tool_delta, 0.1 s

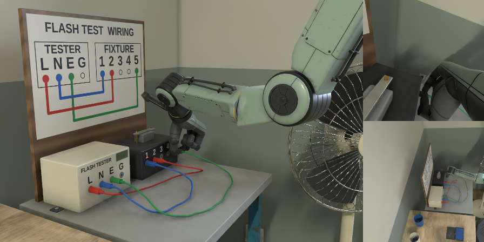R -7 317 1063, -22 96 18, 64 0 76, 0, tips 20 43 128, 24 67 131, 8 54 76, -14 51 68. Base. Camera 1234, 0 20 98, 100 0 0

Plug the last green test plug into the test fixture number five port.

R500501498502500492500t506521489i505479486m500499500r500499500
